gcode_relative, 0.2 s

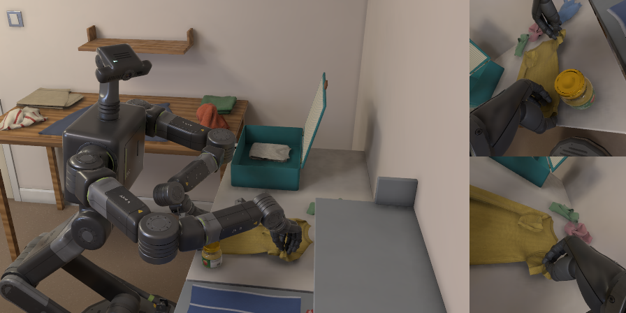R 586 -137 45, 0 1 -100, 47 88 1, 0, tips 12 52 119, 20 56 125, 4 59 127, -13 50 122, -28 52 109. L 356 -111 16, 0 0 -100, -89 -46 0, 32, tips 15 -23 125, 21 -70 125, 4 -70 125, -13 -70 122, -27 -73 109. Base. Camera 636 -1375 951, -13 89 -44, 99 15 0

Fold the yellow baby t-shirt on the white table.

T2 G91 G1 X0.0 Y0.0 Z0.0 A0.0 B0.0 C0.0 S32.5
T2 M100 (index) -0.1 -1.6 -0.3
T2 M100 (middle) 1.3 -0.1 -0.1
